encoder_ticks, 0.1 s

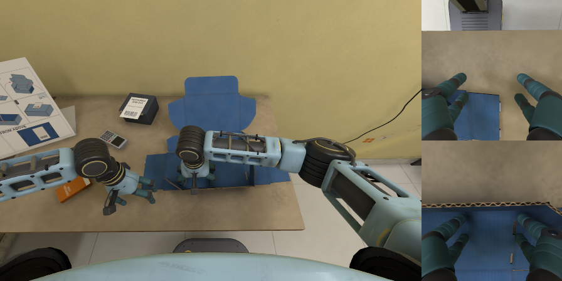R joints 56 10 -85 96 56 -93 -8, 354 47 23, 0 0 -100, -4 100 0, 77, tips 19 -47 131, 19 46 131, -19 47 131, -19 -47 131. L joints 54 78 -84 135 72 -70 -31, 289 228 41, -8 -14 -99, -2 99 -14, 77, tips 19 47 131, 19 -47 131, -19 -47 131, -19 47 131. Torso joints 672. Base. Head 0 56. Camera 124 1 600, 56 0 -83, 0 -100 0
2683,2157,1083,3143,2691,995,1955,77,19,-47,131,19,46,131,-19,47,131,-19,-47,131,2661,2933,1088,3584,2862,1247,1694,77,19,47,131,19,-47,131,-19,-47,131,-19,47,131,672,0,0,2048,2047,2684

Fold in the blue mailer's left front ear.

2675,2120,1078,3126,2675,994,1991,77,19,-47,131,19,47,131,-19,47,131,-19,-47,131,2661,2933,1088,3584,2863,1247,1694,77,19,47,131,19,-47,130,-19,-47,130,-19,47,131,672,0,0,2048,2046,2684
